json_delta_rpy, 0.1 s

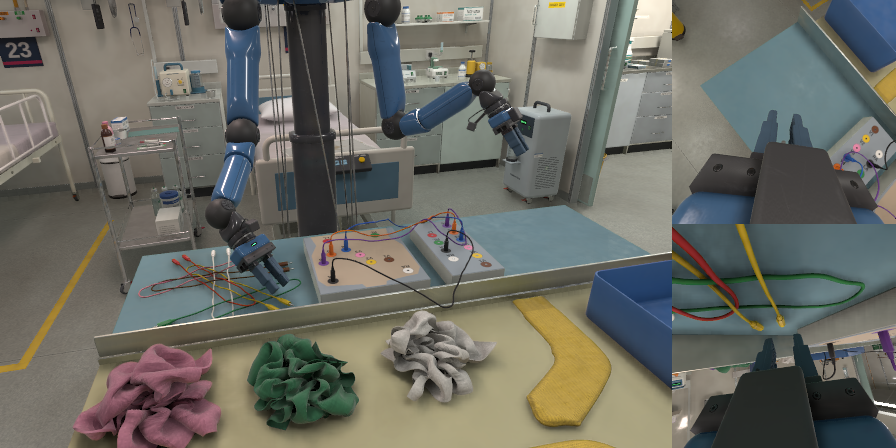R 650 -207 51, 56 53 -64, -69 73 0, 27. L 429 532 254, 44 41 -80, 67 -74 -1, 21. Base. Camera 1576 -230 630, -89 16 -42, 19 98 -3

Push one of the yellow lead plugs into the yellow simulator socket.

{"right": {"position": {"x": 2.3, "y": 2.2, "z": -6.6}, "grip": 0.26}}
